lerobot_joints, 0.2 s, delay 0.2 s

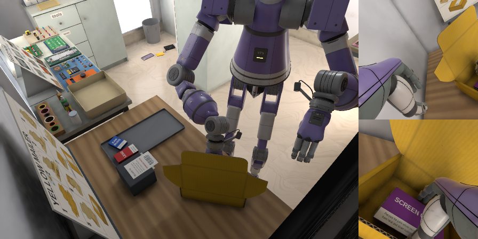R joints 50 24 -62 87 15 -61 51, 514 -60 28, 1 0 -100, 99 13 1, 87, tips 15 -5 124, 21 97 126, 4 97 125, -13 98 122. L joints 33 32 -14 128 26 -87 22, 471 178 248, 20 -4 -98, -96 17 -21, 30, tips 15 -24 124, 21 -70 125, 4 -69 125, -13 -70 121. Torso joints 512. Base. Camera 1012 45 883, -64 -30 -71, -35 93 -8
{"right_j1.pos": 50.4, "right_j2.pos": 24.4, "right_j3.pos": -61.5, "right_j4.pos": 86.7, "right_j5.pos": 14.5, "right_j6.pos": -61.3, "right_j7.pos": 51.5, "right_grip.pos": 90, "right_thumb_x.pos": 14.9, "right_thumb_y.pos": -4.7, "right_thumb_z.pos": 124.2, "right_index_x.pos": 21.0, "right_index_y.pos": 96.6, "right_index_z.pos": 125.9, "right_middle_x.pos": 3.6, "right_middle_y.pos": 97.3, "right_middle_z.pos": 125.4, "right_ring_x.pos": -12.7, "right_ring_y.pos": 97.6, "right_ring_z.pos": 121.8, "left_j1.pos": 33.4, "left_j2.pos": 31.6, "left_j3.pos": -13.9, "left_j4.pos": 128.3, "left_j5.pos": 26.1, "left_j6.pos": -86.6, "left_j7.pos": 22.1, "left_grip.pos": 31, "left_thumb_x.pos": 14.6, "left_thumb_y.pos": -24.3, "left_thumb_z.pos": 124.4, "left_index_x.pos": 20.5, "left_index_y.pos": -69.5, "left_index_z.pos": 125.0, "left_middle_x.pos": 4.1, "left_middle_y.pos": -69.0, "left_middle_z.pos": 125.2, "left_ring_x.pos": -12.7, "left_ring_y.pos": -70.0, "left_ring_z.pos": 121.3, "t1.pos": 512.2, "forward.pos": 0.0, "left.pos": 0.0, "turn_left.pos": 0.0}

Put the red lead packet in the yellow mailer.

{"right_j1.pos": 52.4, "right_j2.pos": 26.1, "right_j3.pos": -61.9, "right_j4.pos": 91.3, "right_j5.pos": 16.7, "right_j6.pos": -65.3, "right_j7.pos": 52.0, "right_grip.pos": 91, "right_thumb_x.pos": 14.9, "right_thumb_y.pos": -4.4, "right_thumb_z.pos": 124.2, "right_index_x.pos": 21.0, "right_index_y.pos": 98.2, "right_index_z.pos": 125.9, "right_middle_x.pos": 3.7, "right_middle_y.pos": 98.0, "right_middle_z.pos": 125.4, "right_ring_x.pos": -12.7, "right_ring_y.pos": 98.2, "right_ring_z.pos": 121.6, "left_j1.pos": 33.3, "left_j2.pos": 31.7, "left_j3.pos": -13.9, "left_j4.pos": 128.2, "left_j5.pos": 26.1, "left_j6.pos": -86.5, "left_j7.pos": 22.1, "left_grip.pos": 32, "left_thumb_x.pos": 14.7, "left_thumb_y.pos": -24.8, "left_thumb_z.pos": 123.7, "left_index_x.pos": 20.5, "left_index_y.pos": -69.6, "left_index_z.pos": 125.0, "left_middle_x.pos": 4.1, "left_middle_y.pos": -69.1, "left_middle_z.pos": 125.2, "left_ring_x.pos": -12.7, "left_ring_y.pos": -70.0, "left_ring_z.pos": 121.3, "t1.pos": 512.4, "forward.pos": 0.0, "left.pos": 0.0, "turn_left.pos": 0.0}
